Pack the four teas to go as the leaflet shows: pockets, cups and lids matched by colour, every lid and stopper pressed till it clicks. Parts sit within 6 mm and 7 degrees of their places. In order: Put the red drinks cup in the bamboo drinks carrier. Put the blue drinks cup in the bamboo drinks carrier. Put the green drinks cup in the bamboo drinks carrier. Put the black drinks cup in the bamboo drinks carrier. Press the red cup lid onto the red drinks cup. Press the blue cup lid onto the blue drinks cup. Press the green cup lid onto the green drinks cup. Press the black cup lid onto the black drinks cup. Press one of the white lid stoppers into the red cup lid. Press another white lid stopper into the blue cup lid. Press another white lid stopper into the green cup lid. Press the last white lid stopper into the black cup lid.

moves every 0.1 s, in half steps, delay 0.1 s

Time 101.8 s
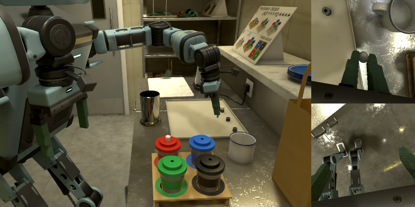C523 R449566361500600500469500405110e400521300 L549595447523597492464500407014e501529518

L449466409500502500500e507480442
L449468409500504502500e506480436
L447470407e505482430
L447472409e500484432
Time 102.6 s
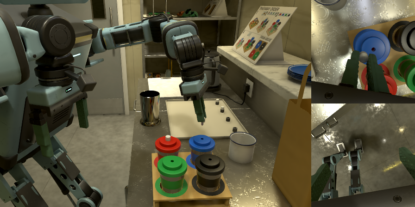C523 R449566360500600500469500405110e400520301 L529584411522597490461500408014e502523491

L495518493
hold
L500500498
hold
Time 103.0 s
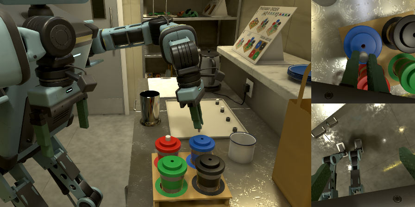C523 R449566361500600500469500405110e400520301 L528587410522597490461500408013e502524490

L502502498
L508510497
L515520496
L513526496
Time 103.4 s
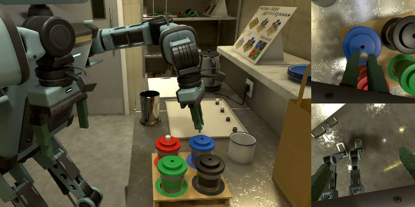C523 R449566361500600500469500405110e400520300 L530588409522597490461500408013e502526489

L506524497
L502522498
L502520500
L502520500
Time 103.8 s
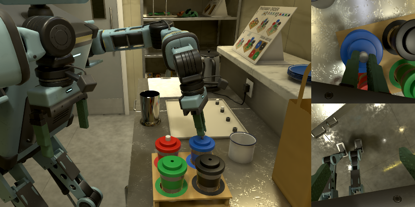C523 R449566361500600500469500405110e400520300 L531593409522597490461500408013e503529488

L500518500
L500518500
L500522502
hold
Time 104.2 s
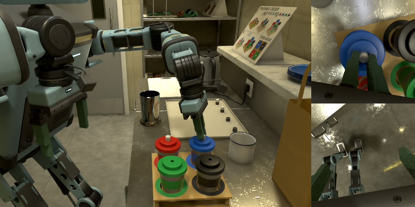C523 R449566361500600500469500405110e400520301 L531595409523597490461500408013e503530488

L500520500
hold
hold
L500510500502500502511
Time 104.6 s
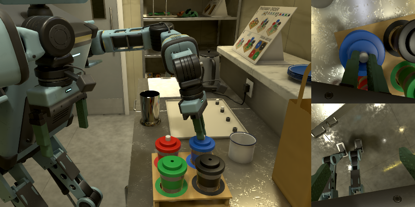C523 R449566361500600500469500405110e400520300 L531595409523597490461500408013e503530488

L500502500502500502516
L500500500
hold
hold
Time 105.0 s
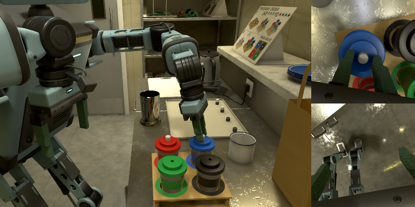C523 R449566360500600500469500405110e400520300 L531596409522597491461500408029e503530488

L500494502
L502478502e500484502
L503462506500500500506e499474508
L512456534500498500500e500472532
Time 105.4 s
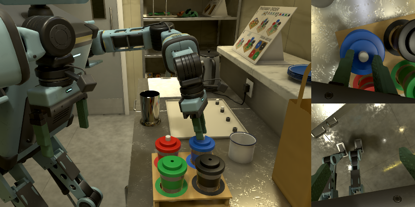C523 R449566361500600500469500405110e400521300 L531591409522597491461500408034e503527489

L522458565
L531486591500496500500
L534516601
L536528603500496502500e495510588
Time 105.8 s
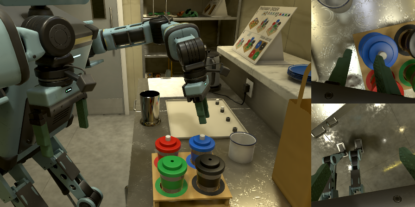C523 R449566361500600500469500405110e400521300 L537588427523597491463500407035e503526505

L538526603500494500500
L536524601500494500500
L536526603502496500500
L536528603502496500500
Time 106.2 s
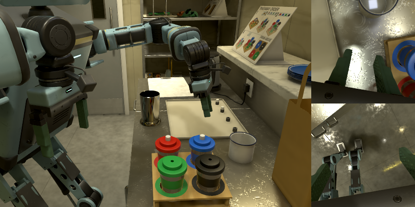C523 R449566361500600500469500405110e400521300 L544593446523597491466500406035e500529523

L536528603500494500500e477512568
L536526603e476512564
L536524603500496500500e474512559
L535528605500494500500e475516553
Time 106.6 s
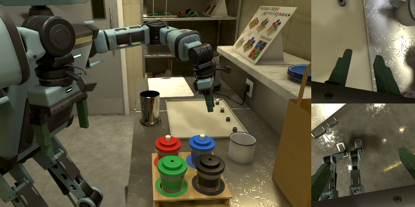C523 R449566361500600500469500405110e400521300 L551598469523597492469500405035e495532537

L538524601500494500500e476514545
L538526603e474516543
L538526603500496498500e477516537
L536526603500494498500e480516532
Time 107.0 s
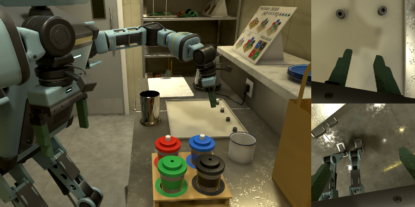C523 R449566361500600500469500405110e400521300 L559604491523597493472499404035e490535546

L536524603500494500500e483512524
L534524599502496500500
L531520589500496498500
L524520569
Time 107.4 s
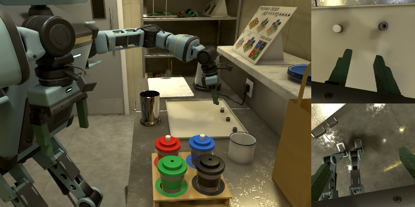C523 R449566361500600500469500405110e400520300 L567610515523597494476500403035e487538550

L516512546500498500500
L509506521502498500500
hold
L500500500
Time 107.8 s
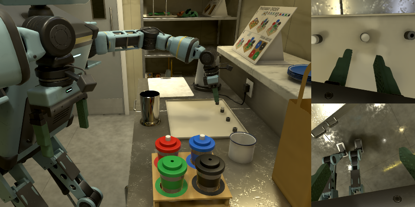C523 R449566361500600500469500405110e400520300 L569612521523597494477500403035e486540550

hold
L502500500
L513510496
L525522491
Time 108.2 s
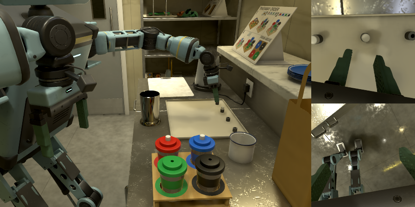C523 R449566361500600500469500405110e400520300 L570612521523597495477500403035e487540549

L531532490
L529534494
L517534496
L506530499
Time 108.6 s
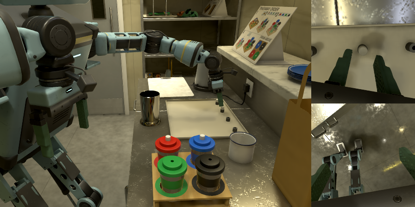C523 R449566360500600500469500405110e400520300 L575619520523597494477500403035e492544542

L500518500
hold
hold
hold
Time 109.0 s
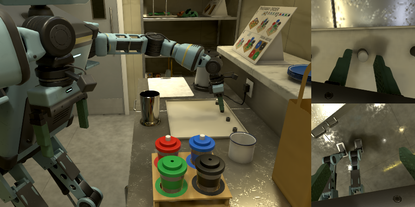C523 R449566361500600500469500405110e400520300 L576622520523597495477500403035e492546542

L500500500500500500473
hold
hold
hold
hold
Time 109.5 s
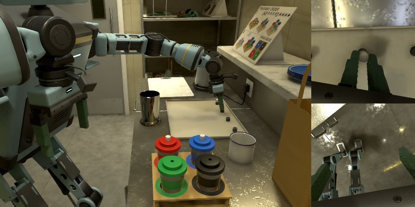C523 R449566361500600500469500405110e400520300 L576622520523597495477500403014e492546542

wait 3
L500480500
L499460496e495472509
L489446476500502500500
L474446452500504500500
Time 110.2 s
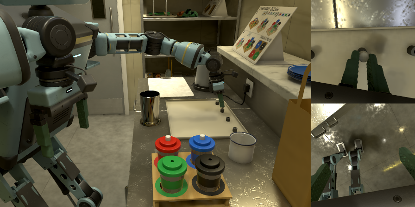C523 R449566361500600500469500405110e400521300 L575615518524597494477500403014e491541544

L462456429500506500500
L454472414500506502500
L449480407500506502500
L449482405498506500500e505482493
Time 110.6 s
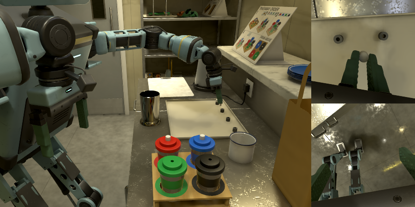C523 R449566361500600500469500405110e400520300 L566607500523597494473500404014e490537545

L451480407498508500500
L451480407500508502500
L449480405500506502500
L451480405500506500500e518484466
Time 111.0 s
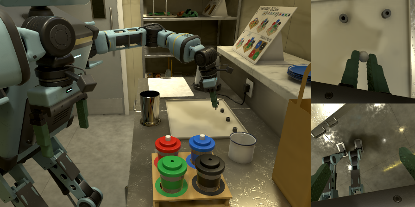C523 R449566361500600500469500405110e400521300 L556603483523597492468500405014e493534541

L451480407500508500500e519478460
L449480407500508502500
L451480407500508502500
L451482409500508502500
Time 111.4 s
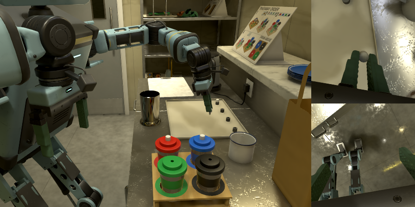C523 R449566361500600500469500405110e400520300 L546599462523597491464500407014e497531531

L451480407500506500500
L451478407500506500500e518482438
L451478405500508500500e517480430
L451480407500508500500e513480429
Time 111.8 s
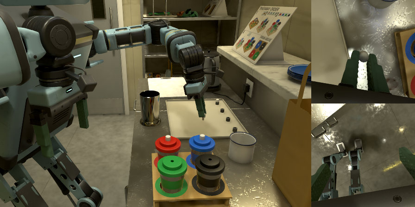C523 R449566361500600500469500405110e400521300 L536594442522597490459500409014e501527518

L449480407498506500500
L451478407498506500500
L451482409500508502500
L451480407500508500500e498486415
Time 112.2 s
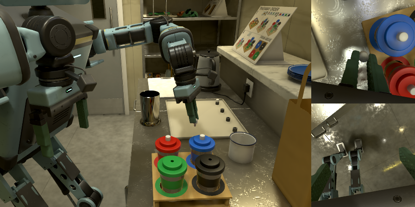C523 R449566361500600500469500405110e400521300 L525590422522597489454500411014e503525501

L451480407500506500500e493482410
L451478407500506500500
L451480407500508500500
L451480407498508500500
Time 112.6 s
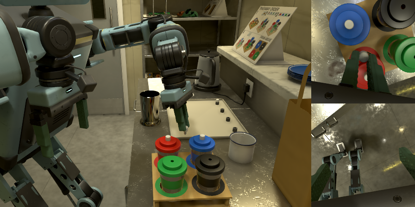C523 R449566361500600500469500405110e400521300 L515585402521597488450500414014e501522482

L454486414498506500500e476494418
L459494424500506500500
L474510450
L487524476
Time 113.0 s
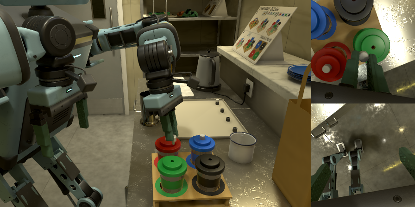C523 R449566360500600500469500405110e400520300 L505584384520597487445500416014e496523467

L497518494
hold
L502500500
hold
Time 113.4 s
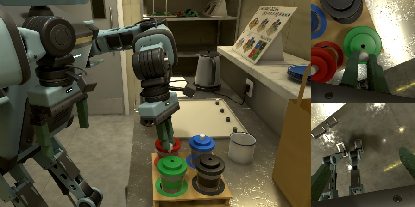C523 R449566361500600500469500405110e400520300 L505586383520597487446500416014e496524466

L502502498
L506510497
L511522493
L509526493
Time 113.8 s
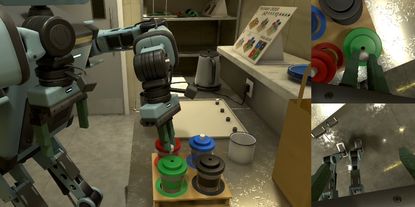C523 R449566361500600500469500405110e400520300 L506588382520597487445500416014e496526465

L504526497
L502522500
L500518500
L500518500
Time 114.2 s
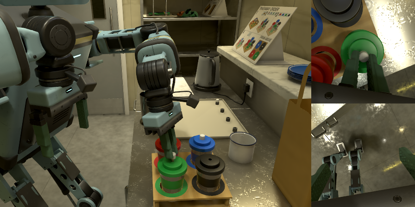C523 R449566361500600500469500405110e400520300 L506593381520597487445500416014e496529465

L500520500
L500520500
L500520500
Le499502496
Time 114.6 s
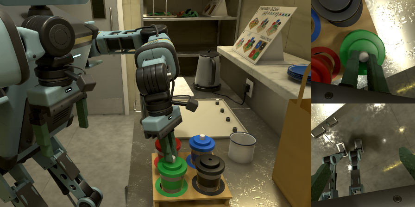C523 R449566361500600500469500405110e400520300 L506595381521597486446499416014e496530465

hold
L502518502
hold
L502518502502500500511
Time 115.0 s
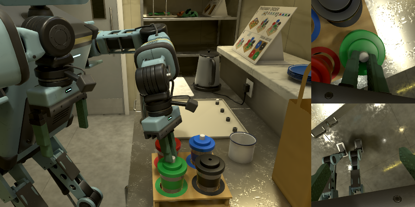C523 R449566361500600500469500405110e400521300 L506595381521597486446499416014e496529465

L502508500
L502498500502500502513
hold
L500492500
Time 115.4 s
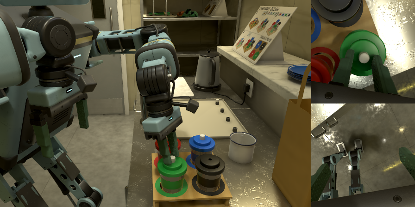C523 R449566361500600500469500405110e400521300 L507595381520597487446500416029e496529464

L500476502
L501460506500500498506
L510452530
L523456559500496500500
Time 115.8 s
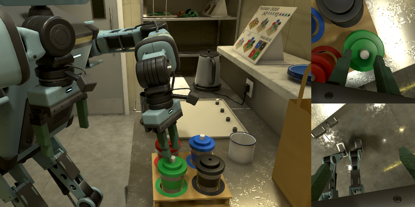C523 R449566360500600500469500405110e400520300 L508587386521597487446500416035e497525468

L532478583498492500500e524478582
L536504597498492498500e523486590
L538516601500492498500
L538518601500492500500
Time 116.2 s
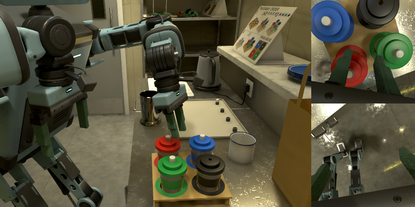C523 R449566361500600500469500405110e400520300 L516587406523596487451500413035e501522487

L538518599500492500500
L538520599500492498500e503504593
L538518601500492498500e497504592
L540516602500492498500e493510592
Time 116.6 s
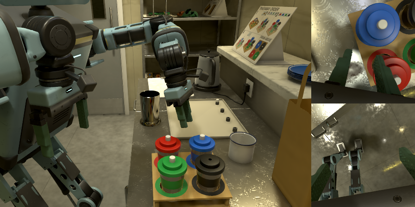C523 R449566361500600500469500405110e400520300 L523591426525596488456500410035e502524507

L538518599500492500500e487510589
L538520601500492500500e481510588
L540514600500492498500
L538522601500492498500
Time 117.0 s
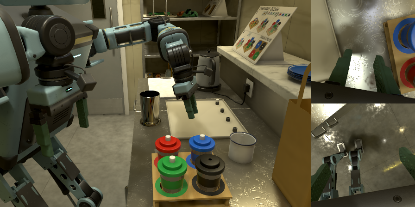C523 R449566361500600500469500405110e400520300 L531595448526596489461500408035e498527527

L538518599500492498500
L538516601500492498500
L538516599500494498500e466508564
L538518599500492498500
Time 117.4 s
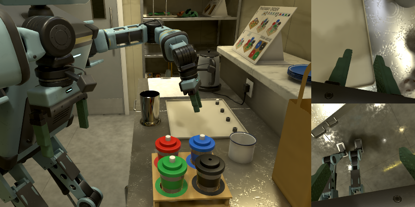C523 R449566361500600500469500405110e400520300 L539599470528596490466500406035e491530543

L538516599498492498500
L540518602498492498500
L540518602500492498500
L538518599500492498500e467506538
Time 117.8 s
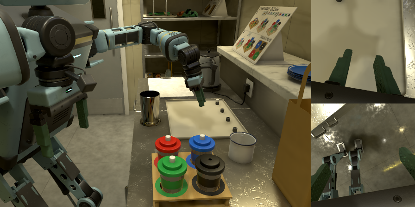C523 R449566361500600500469500405110e400520300 L548603494530595491472500404035e483534554

L538518601500492498500
L540516602500492498500
L538518601500492498500
L538516599500492498500
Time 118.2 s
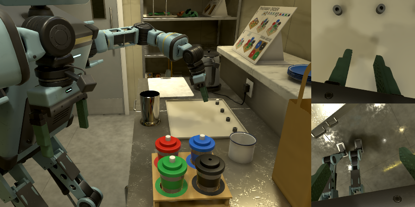C523 R449566361500600500469500405110e400520300 L556607516531595493478500402035e477536560

L540516602500492498500
L538518599499492496500
L535518595499492496500e495504505
L534514587500492498500
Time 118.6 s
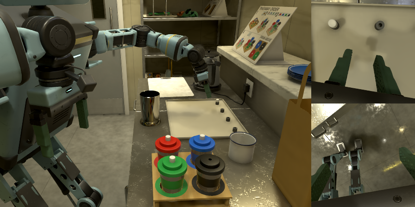C523 R449566361500600500469500405110e400521300 L563610535533594494483499401035e475538563

L526508566
L517508542500496498500
L509504521
hold
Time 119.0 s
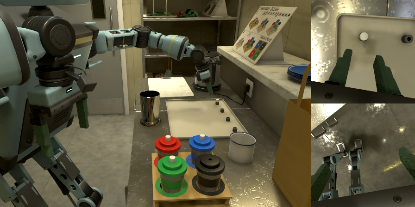C523 R449566361500600500469500405110e400521300 L567612545534594495486499401035e476539562

hold
hold
L516510498
L531520494
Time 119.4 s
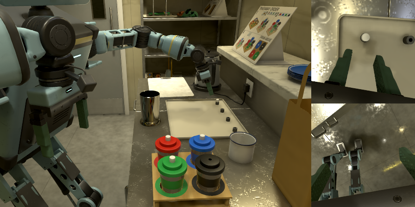C523 R449566361500600500469500405110e400521300 L569613545534594495486500401035e477539561

L537530493
L535534494
L521536497
L508530499
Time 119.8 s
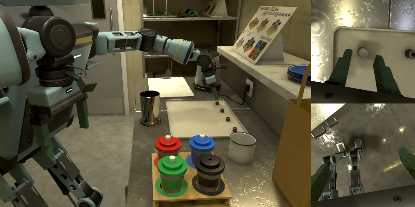C523 R449566361500600500469500405110e400521300 L575619544534594495486499401035e484543554

L502518500
hold
hold
L500500500502500500473
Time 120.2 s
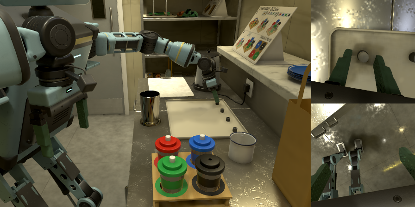C523 R449566361500600500469500405110e400521300 L575622544534594495486500401035e484544553

hold
hold
hold
hold
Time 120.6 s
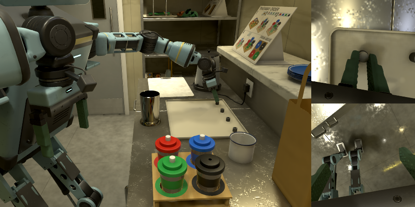C523 R449566361500600500469500405110e400521300 L575622544534594496486500401014e484544553

hold
L500478500
L499458496
L494446469500502500500e495472509
L488448436500504502500e493468505
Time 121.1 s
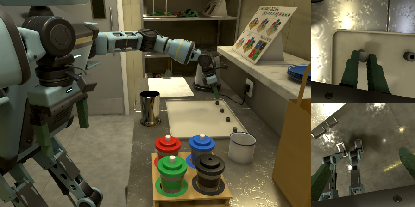C523 R449566361500600500469500405110e400521300 L575614541534594495485500401014e483541555

L483458409500506502500e502476498
L481474397500508500500e509482491
L479480391500508500500e512484485
L477480390498506500500e517484480
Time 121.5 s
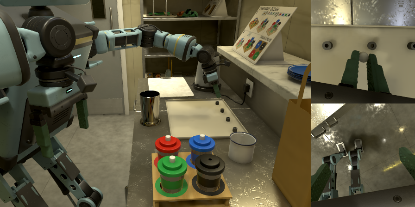C523 R449566361500600500469500405110e400521300 L571607520534594494481501402014e484536553

L475480390498506502500e519484474
L475480390500508502500e522488470
L475480390500508500500e525486465
L473482392500506500500e525484461
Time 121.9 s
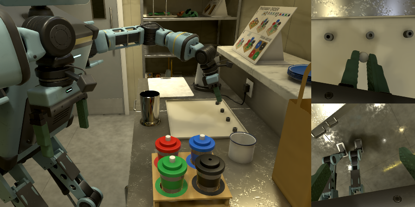C523 R449566361500600500469500405110e400521300 L565602493533594492475500403014e489533547

L473476392498506500500
L471484394500508502500
L471480392500508500500
L469480393500508500500e527484441
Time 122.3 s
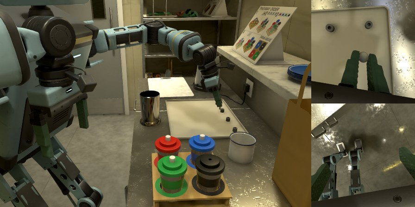C523 R449566361500600500469500405110e400520300 L560599473533594490471500404014e495530537

L467480393500506500500e526480435
L467480393500506500500e525484431
L467480393500508500500e521484430
L467480395500508500500e517484430
